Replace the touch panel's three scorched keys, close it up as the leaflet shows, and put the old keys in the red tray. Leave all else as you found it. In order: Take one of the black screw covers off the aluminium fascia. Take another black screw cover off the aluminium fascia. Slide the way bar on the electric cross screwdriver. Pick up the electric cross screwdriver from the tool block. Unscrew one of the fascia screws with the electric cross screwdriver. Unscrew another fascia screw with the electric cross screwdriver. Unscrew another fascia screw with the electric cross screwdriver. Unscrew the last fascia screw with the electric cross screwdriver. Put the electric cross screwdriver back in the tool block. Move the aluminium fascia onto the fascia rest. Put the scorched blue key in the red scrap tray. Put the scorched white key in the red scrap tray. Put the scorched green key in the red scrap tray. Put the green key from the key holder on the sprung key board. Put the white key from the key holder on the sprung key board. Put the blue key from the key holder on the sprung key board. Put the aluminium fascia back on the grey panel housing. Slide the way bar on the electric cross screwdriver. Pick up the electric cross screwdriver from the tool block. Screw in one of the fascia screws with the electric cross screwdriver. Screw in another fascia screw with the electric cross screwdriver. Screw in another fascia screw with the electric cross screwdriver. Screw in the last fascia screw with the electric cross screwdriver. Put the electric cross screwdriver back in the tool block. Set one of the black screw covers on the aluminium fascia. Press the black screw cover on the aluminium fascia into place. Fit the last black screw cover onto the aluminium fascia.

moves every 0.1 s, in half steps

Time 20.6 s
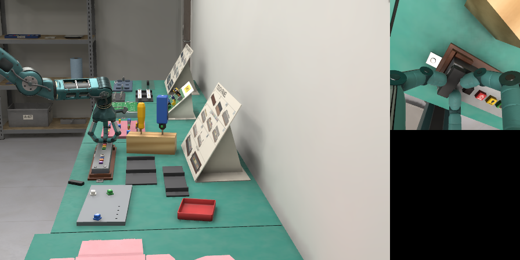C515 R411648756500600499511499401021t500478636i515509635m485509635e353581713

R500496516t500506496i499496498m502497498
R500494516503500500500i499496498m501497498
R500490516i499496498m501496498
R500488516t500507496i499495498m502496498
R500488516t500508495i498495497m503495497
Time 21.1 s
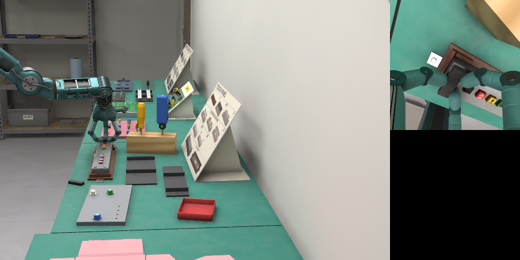C515 R411648756499600500510500401022t500478636i516509636m484509636e353581713

R498490514i497494497m504495497
R500490510t500507496i497494497m503495497
R499492506i498494497m503495496
R501490502i498494497m503495496
R501494494t500506497i494497496m506497496
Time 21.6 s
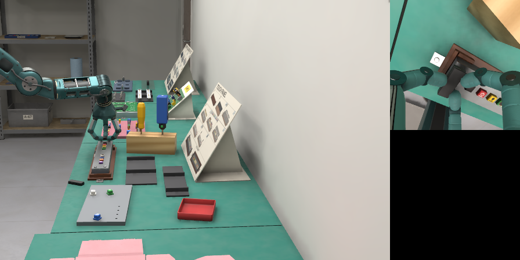C515 R411646757500600500511500401022t500478636i515509636m485509635e353581713

R501496492
hold
R502500496
hold
hold
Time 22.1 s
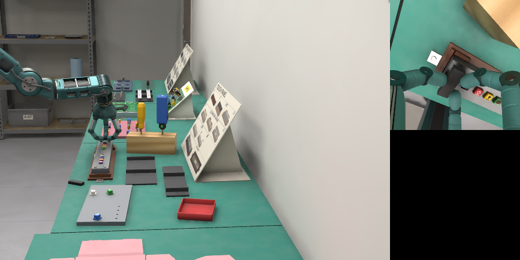C515 R412646756500600500511500401021t500478636i515509635m485509635e353581713

R495486504500498500500
R488474507500492500500
R469474522500478500500
R447486537500462500500
R429506549499448498500
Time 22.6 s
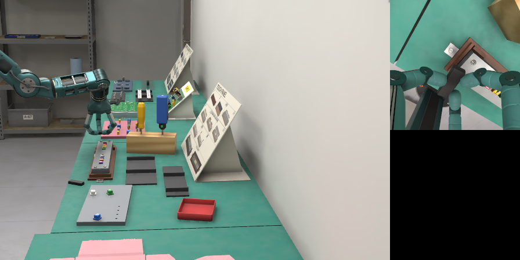C515 R404641761500600500530500405021t500478636i515509635m485509635e351583714

R423528554499442498500
R435550544498450501500
R455560530500466503500
R478554515501482502500
R491542505
